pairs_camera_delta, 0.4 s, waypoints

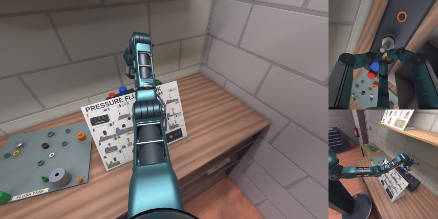R -148 -180 741, -15 48 86, 44 81 -38, 16, tips 0 -12 149, 15 9 152, -16 9 151. Base. Camera 651, 0 -71 -70

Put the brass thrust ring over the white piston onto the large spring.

position x=-4 y=-3 z=+7 grip=-15 thumb thumb_x=+0 thumb_y=+0 thumb_z=+0 index index_x=-9 index_y=-5 index_z=-5 middle middle_x=+8 middle_y=-4 middle_z=-4 | base forward=+0 left=+0 turn_left=+0.0
